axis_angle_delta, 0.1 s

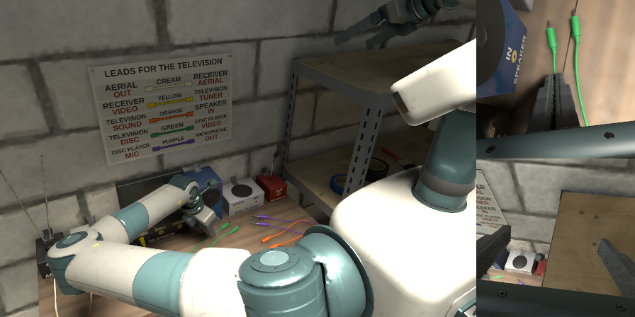R 551 -331 621, 79 14 -59, 7 -99 -14, 128. L 627 85 17, 13 -37 -92, -95 -32 0, 2. Base. Camera -127 426 817, 74 -43 -52, -48 -87 3

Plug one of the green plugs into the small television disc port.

right position: 0.0 0.0 0.0
left position: -0.8 2.5 0.0; rotation: -0.20 0.98 0.06 0.1; gripper: 0.0
base: 0.0 0.0 0.0
